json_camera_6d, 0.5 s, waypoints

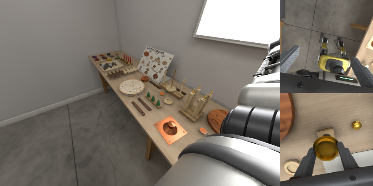R 564 280 366, 0 77 64, 57 53 -63, 47. L -277 -58 11, 0 77 64, 82 -37 44, 110. Base. Head -35 40. Camera 1370, 0 -77 -64
{"right": {"position": [0.564, 0.280, 0.366], "rotation": [0.823, -0.366, 0.433, 0.567, 0.530, -0.631], "gripper": 0.047}, "left": {"position": [-0.277, -0.058, 0.011], "rotation": [-0.572, -0.525, 0.630, 0.820, -0.366, 0.440], "gripper": 0.110}, "base": [0.000, 0.000, 0.000], "head": [-0.609, 0.696]}

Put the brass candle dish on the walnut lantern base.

{"right": {"position": [0.550, 0.166, 0.332], "rotation": [0.823, -0.362, 0.437, 0.568, 0.524, -0.634], "gripper": 0.036}, "left": {"position": [-0.277, -0.057, 0.012], "rotation": [-0.572, -0.525, 0.630, 0.820, -0.367, 0.439], "gripper": 0.110}, "base": [0.000, 0.000, 0.000], "head": [-0.608, 0.696]}
